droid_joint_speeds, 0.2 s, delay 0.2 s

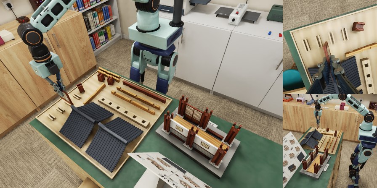R joints -2 51 -16 68 14 62 76, 651 -73 144, 1 0 -100, -100 1 -1, 5. Torso joints 433. Base. Camera 879 580 691, -54 -43 -72, -57 82 -6

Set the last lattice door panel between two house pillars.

[-0.42, -0.46, -0.05, 0.59, -0.07, -0.14, 0.34, 1.00, 0.000, 0.000, 0.000, 0.00]
